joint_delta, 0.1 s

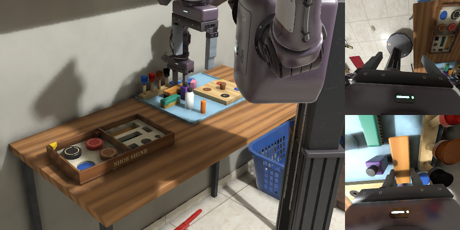R joints 57 103 -94 91 -53 6 35, 249 -610 37, 0 0 -100, 70 -71 1, 42. L joints 163 43 -107 136 -75 61 -145, 271 130 418, 0 0 -100, 52 -85 0, 110. Torso joints 762. Base. Camera 366 1067 734, -5 -89 -44, -100 5 1

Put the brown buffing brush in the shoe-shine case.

R500499500499499501500489
